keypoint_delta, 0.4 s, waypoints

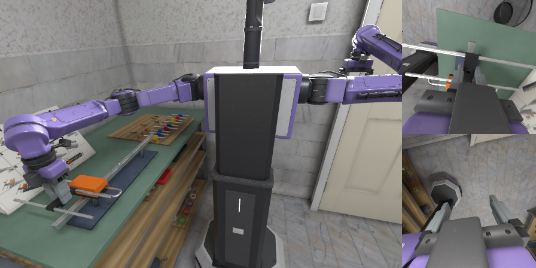R 684 249 896, 0 100 0, 96 0 -28, 94. L -430 396 417, 1 100 1, -96 1 28, 26. Base. Camera 1315, -2 45 89, 100 5 0

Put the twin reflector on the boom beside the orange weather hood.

R500500501 L501507490521500492472501507 B500500500
